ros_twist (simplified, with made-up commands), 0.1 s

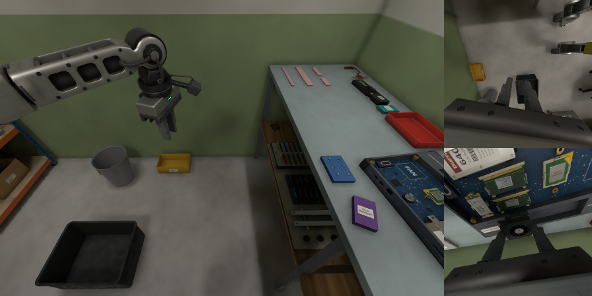R 263 -643 936, 2 -47 -88, 100 5 -1, 55. L 500 129 977, 1 -1 -100, -95 32 -1, 24. Base. Camera 120 -2 1309, 69 -2 -72, -3 -100 0

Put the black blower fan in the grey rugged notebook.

right_twist: {linear: {x: 0.179, y: 0.077, z: -0.003}, angular: {x: -0.04, y: 0.01, z: 1.68}}
right_gripper: {position: 0.045}
left_twist: {linear: {x: 0.000, y: 0.000, z: 0.000}, angular: {x: 0.00, y: 0.00, z: 0.00}}
left_gripper: {position: 0.024}
cmd_vel: {linear: {x: 0.000, y: 0.000}, angular: {z: 0.00}}
